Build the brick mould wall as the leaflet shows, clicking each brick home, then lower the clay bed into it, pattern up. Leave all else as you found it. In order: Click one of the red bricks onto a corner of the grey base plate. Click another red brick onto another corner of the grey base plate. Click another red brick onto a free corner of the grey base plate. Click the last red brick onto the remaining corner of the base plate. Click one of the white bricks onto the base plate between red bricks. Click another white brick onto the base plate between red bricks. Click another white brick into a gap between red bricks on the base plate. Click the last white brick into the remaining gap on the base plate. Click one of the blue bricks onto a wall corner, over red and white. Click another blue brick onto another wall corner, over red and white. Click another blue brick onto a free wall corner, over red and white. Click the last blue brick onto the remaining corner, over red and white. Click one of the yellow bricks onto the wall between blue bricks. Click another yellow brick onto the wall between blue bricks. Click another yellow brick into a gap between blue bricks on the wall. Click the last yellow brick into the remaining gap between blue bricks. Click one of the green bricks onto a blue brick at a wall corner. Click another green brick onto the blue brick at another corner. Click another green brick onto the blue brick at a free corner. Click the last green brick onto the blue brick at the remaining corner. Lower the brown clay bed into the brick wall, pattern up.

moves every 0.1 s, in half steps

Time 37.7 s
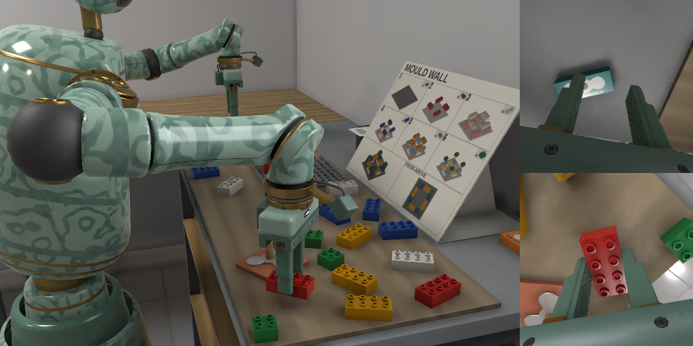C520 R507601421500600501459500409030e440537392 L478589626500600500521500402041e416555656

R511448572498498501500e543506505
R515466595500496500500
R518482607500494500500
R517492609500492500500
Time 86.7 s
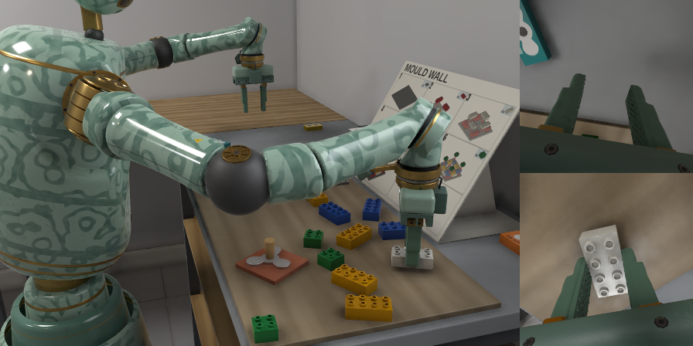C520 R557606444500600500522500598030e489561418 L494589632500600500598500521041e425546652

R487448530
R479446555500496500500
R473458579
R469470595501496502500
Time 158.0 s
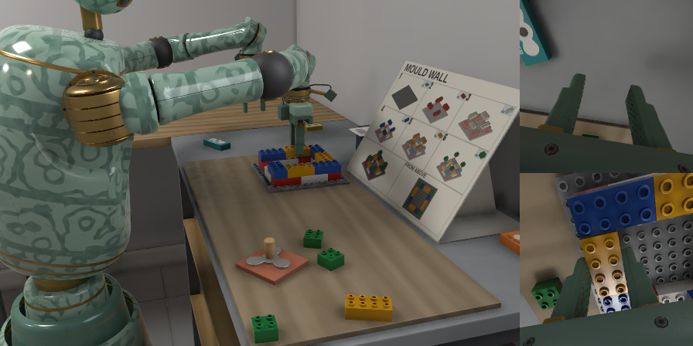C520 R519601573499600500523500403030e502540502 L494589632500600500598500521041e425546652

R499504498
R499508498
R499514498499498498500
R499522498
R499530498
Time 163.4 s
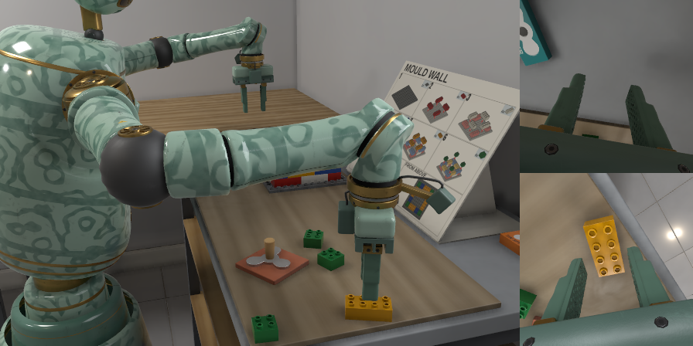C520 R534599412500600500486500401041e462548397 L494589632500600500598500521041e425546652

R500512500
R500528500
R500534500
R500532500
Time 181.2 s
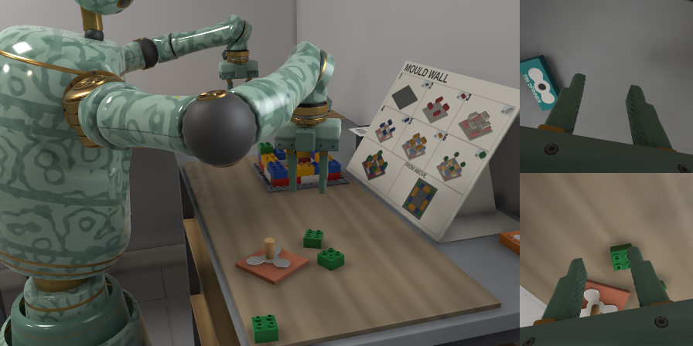C520 R518589474500600500598500479041e484541411 L483588650500600500598500521041e412547658

R512544429500508500500
R507546457
R503540479
R500522492498502499500
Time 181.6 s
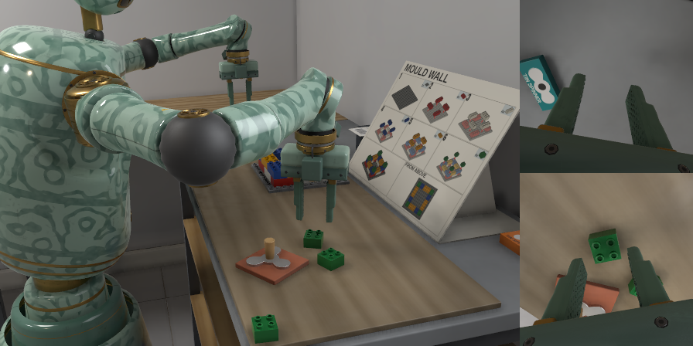C520 R520598466500600500597500476041e478545406 L483588650500600500598500521041e412547658

hold
R498500501
hold
R498502501
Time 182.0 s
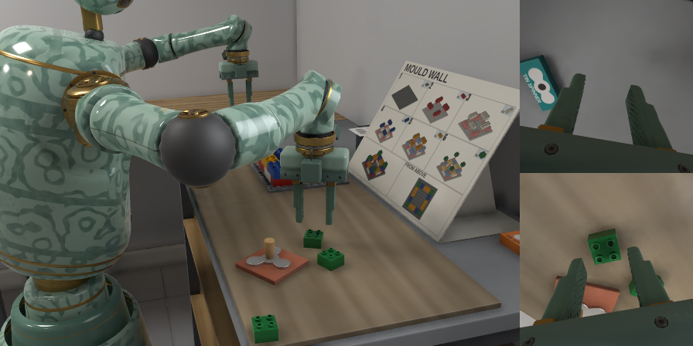C520 R520599466500600500597499476041e478545406 L483588650500600500598500521041e412547658

R498514501
R496530501500498500500
R498534501
R498532501
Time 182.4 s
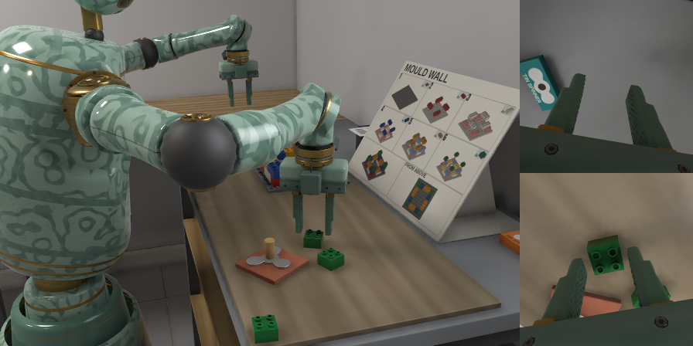C520 R520605466500600500597500477041e478547406 L483588650500600500598500521041e412547658

R498524501
R500516500
hold
hold
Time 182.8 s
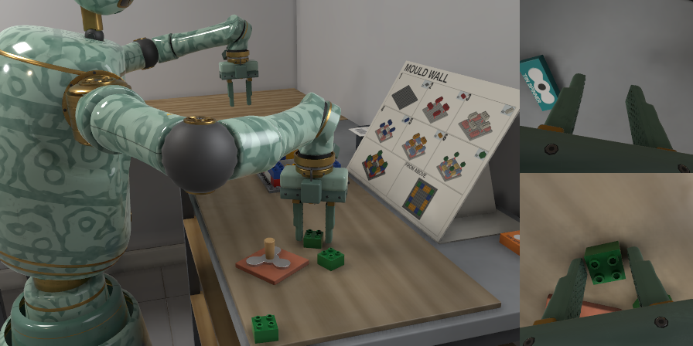C520 R520608466500600500597500477041e478548406 L483588650500600500598500521041e412547658

hold
R498500501500500500460
hold
hold
hold
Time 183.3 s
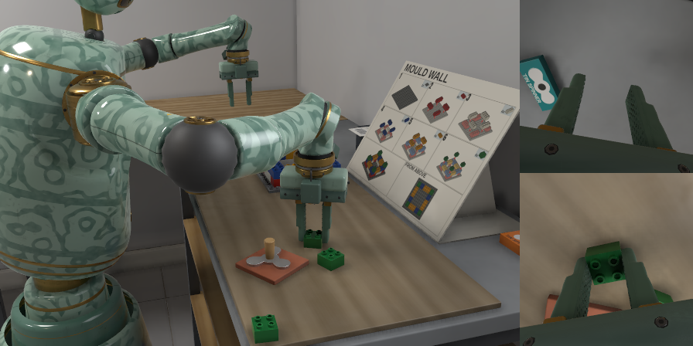C520 R520608466500600500597500477030e478548406 L483588650500600500598500521041e412547658

R498488501
R499470502
R497450513500496500500
R495434528501494502500
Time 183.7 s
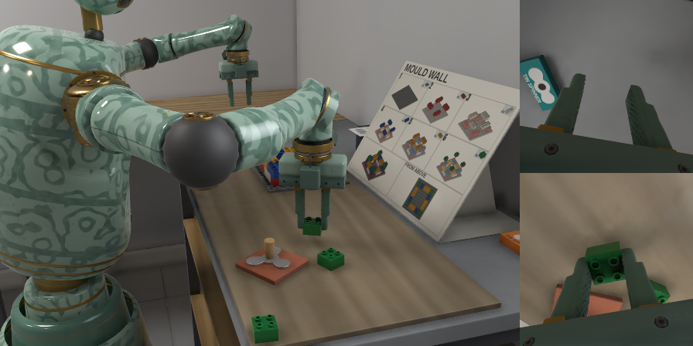C520 R519601468500600500598500478030e479546406 L483588650500600500598500521041e412547658

R491432552501490502500
R487442576500486500500
R485458591500484500500
R483472600502482499500
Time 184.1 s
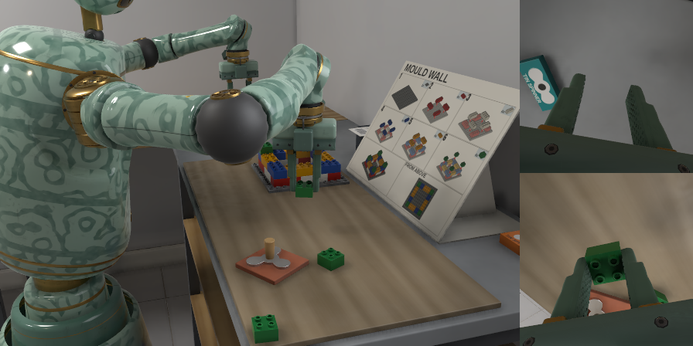C520 R516589484500600499599500488030e488542415 L483588650500600500598500521041e412547658

R482486604502478499500
R482494604500474500500
R482498604500474500500
R481500607502476499500
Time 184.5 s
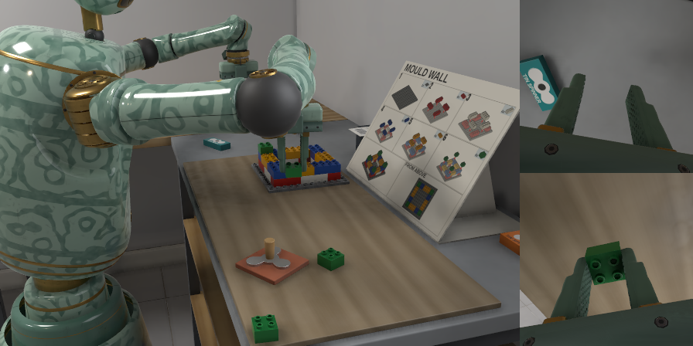C520 R512588507500600499600500507030e500538432 L483588650500600500598500521041e412547658

R481500607502480499500
R482502604502482499500
R483506600502484499500
R485512593502488499500
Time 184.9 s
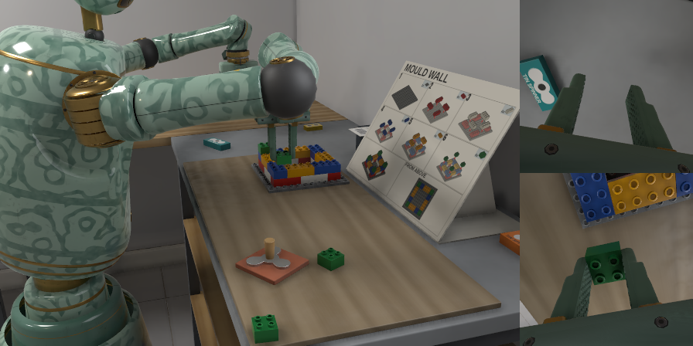C520 R508589528500600499598500519030e508537453 L483588650500600500598500521041e412547658

R488516573502492499500
R492522548502494499500
R496520526
hold
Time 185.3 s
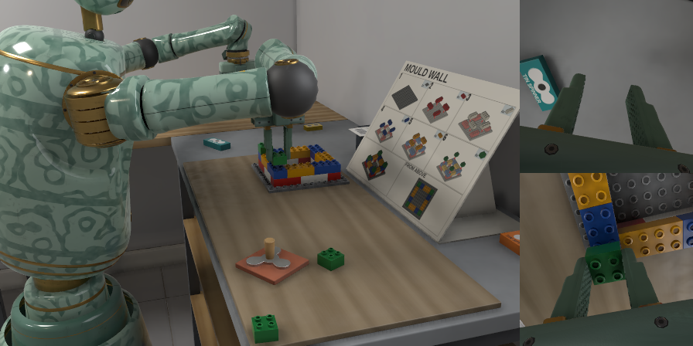C520 R506593538500600500597500523030e509540464 L483588650500600500598500521041e412547658

R499500502
hold
hold
R499508498
R500516500
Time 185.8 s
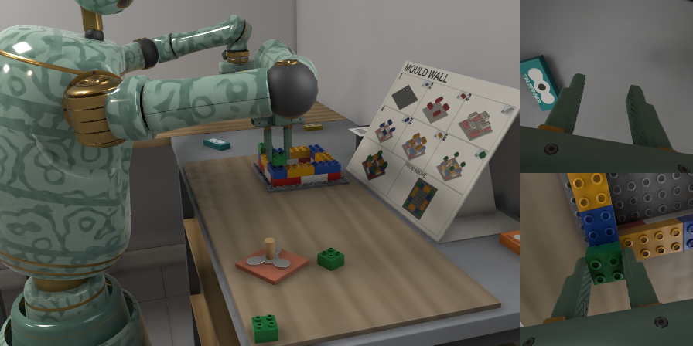C520 R506594538500600500597500523030e509540465 L483588650500600500598500521041e412547658

R500514500
R498506501
hold
R497500497
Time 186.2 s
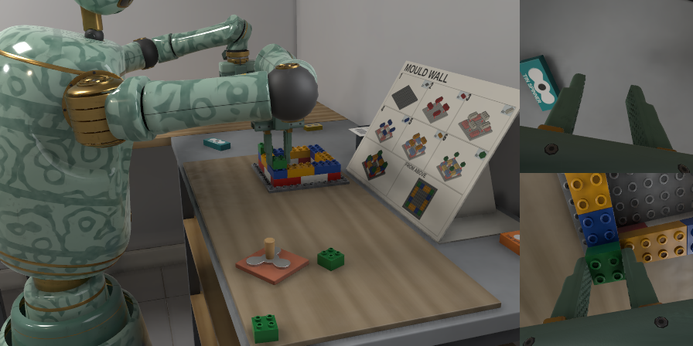C520 R506596538500600500597500523030e510541465 L483588650500600500598500521041e412547658

hold
R501500498
hold
R501502502
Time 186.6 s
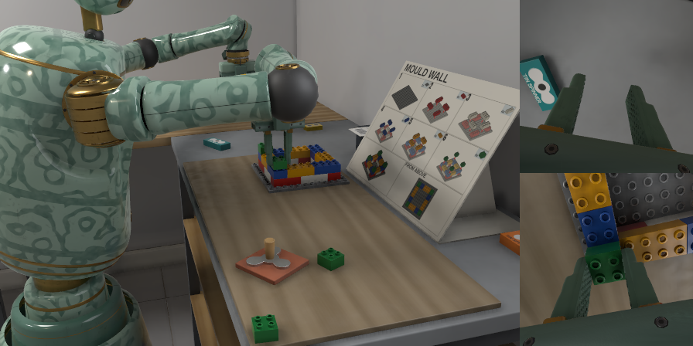C520 R506596538500600500597500523030e510541464 L483588650500600500598500521041e412547658

hold
R498504501
R498506501
R498512501
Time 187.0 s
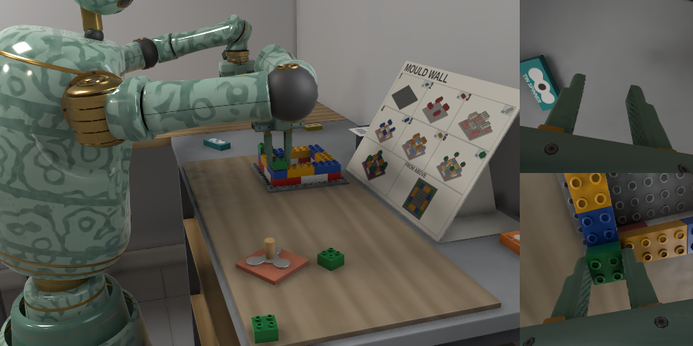C520 R506596538500600500597500523030e510541465 L483588650500600500598500521041e412547657

R498520501
R498526501
R498524501
R498522501
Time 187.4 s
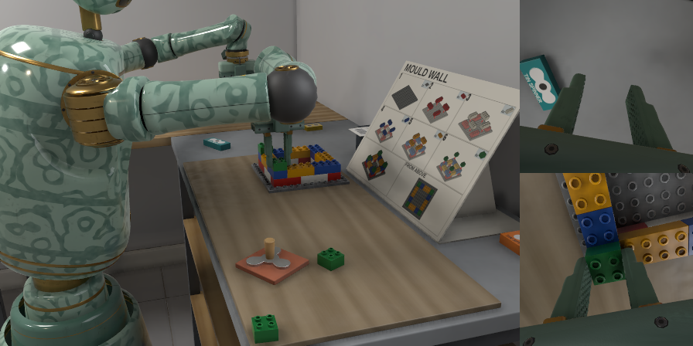C520 R506597538501600500597499523030e510542465 L483587650500600500598500521041e412547657

R498514501
R498504501
hold
R498502501
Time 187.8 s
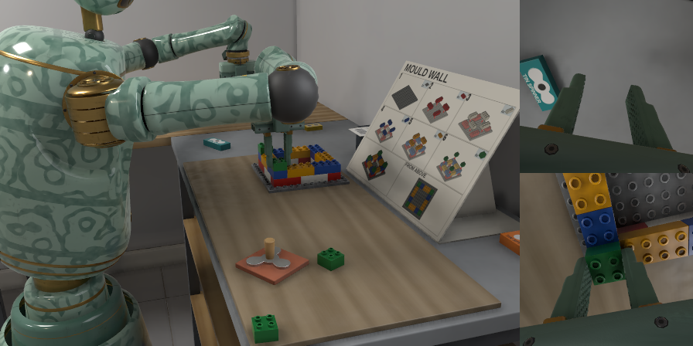C520 R506597538501600500597500523030e510542464 L483588650500600500598500521041e412547658

hold
hold
R498502501500500500511
hold
hold
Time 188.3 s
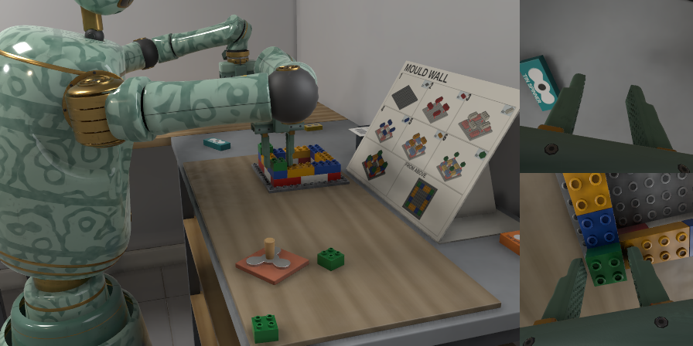C520 R506597538501600500597500523041e510542465 L483588650500600500598500521041e412547658

hold
R499488498
R500468500
R503454481
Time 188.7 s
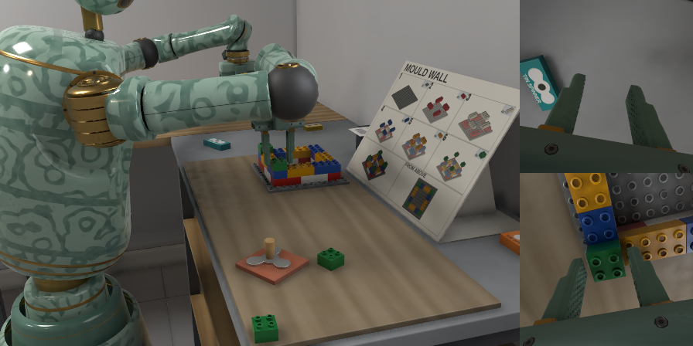C520 R506594538500600500597500523041e509540464 L483588650500600500598500521041e412547658

R508452446500498500500
R515462415501496502500
R518478398501492502500
R520490387500490500500
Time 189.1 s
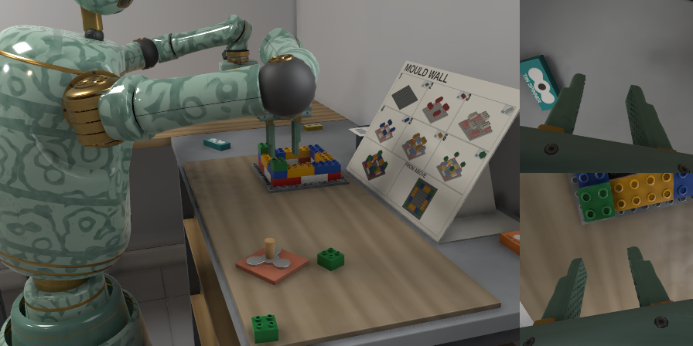C520 R509587522500600500597500526041e507536449 L483588650500600500598500521041e412547658

R519496383500488500500
R519498385498484501500
R520500387498482501500
R521500385498480501500
